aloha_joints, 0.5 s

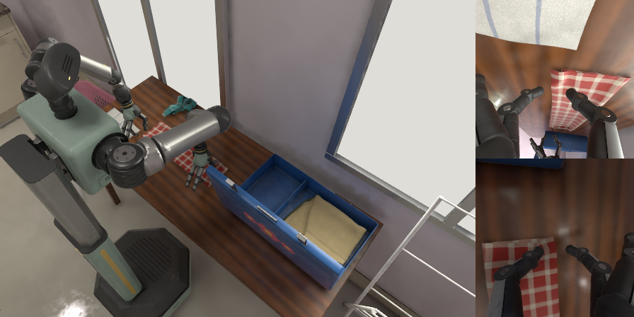R joints 85 11 -130 89 -68 3 -14, 427 -170 60, -18 -30 -94, -98 -1 19, 35, tips 0 -27 145, 23 102 129, 0 26 146, -23 102 129. L joints 79 61 -123 99 -38 10 -54, 418 293 55, -6 -40 -92, 100 1 -7, 35, tips 0 28 145, 23 -102 129, 0 -25 146, -23 -102 129. Torso joints 851. Base. Camera -183 -886 1452, 45 39 -80, 65 -76 0
[1.386, 1.067, -2.147, 1.720, -0.663, 0.180, -0.940, 0.28, 0.000, 0.028, 0.145, 0.023, -0.102, 0.129, 0.000, -0.025, 0.146, -0.023, -0.102, 0.129, 1.492, 0.199, -2.269, 1.553, -1.192, 0.050, -0.253, 0.28, 0.000, -0.027, 0.145, 0.023, 0.102, 0.129, 0.000, 0.026, 0.146, -0.023, 0.102, 0.129, 0.851, 0.000, 0.000, 0.000]

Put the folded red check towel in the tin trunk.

[1.556, 1.098, -2.134, 1.968, -0.877, -0.055, -0.775, 0.28, 0.000, 0.029, 0.144, 0.023, -0.102, 0.129, 0.000, -0.025, 0.147, -0.023, -0.103, 0.129, 1.615, 0.305, -2.175, 1.765, -1.212, 0.029, -0.162, 0.28, 0.000, -0.027, 0.145, 0.023, 0.103, 0.129, 0.000, 0.026, 0.147, -0.023, 0.102, 0.130, 0.851, 0.000, 0.000, 0.000]
